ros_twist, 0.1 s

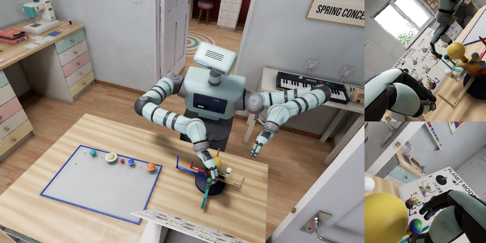R 625 97 140, 26 17 -95, 74 60 31, 35, tips 13 16 104, 20 64 106, 6 63 106. L 469 256 172, 33 -11 -94, -90 28 -34, 0, tips 13 -35 104, 20 -42 105, 5 -41 105. Base. Camera 1153 86 888, -72 -17 -67, -28 96 7

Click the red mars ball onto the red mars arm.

right_twist: {linear: {x: 0.001, y: 0.001, z: 0.024}, angular: {x: 0.00, y: 0.00, z: 0.00}}
right_gripper: {position: 0.035}
right_thumb: {thumb_x: 0.000, thumb_y: 0.000, thumb_z: 0.000}
right_index: {index_x: 0.000, index_y: 0.000, index_z: 0.000}
right_middle: {middle_x: 0.000, middle_y: 0.000, middle_z: 0.000}
left_twist: {linear: {x: 0.000, y: 0.000, z: 0.000}, angular: {x: 0.00, y: 0.00, z: 0.00}}
left_gripper: {position: 0.000}
left_thumb: {thumb_x: 0.000, thumb_y: 0.000, thumb_z: 0.000}
left_index: {index_x: 0.000, index_y: 0.000, index_z: 0.000}
left_middle: {middle_x: 0.000, middle_y: 0.000, middle_z: 0.000}
cmd_vel: {linear: {x: 0.000, y: 0.000}, angular: {z: 0.00}}
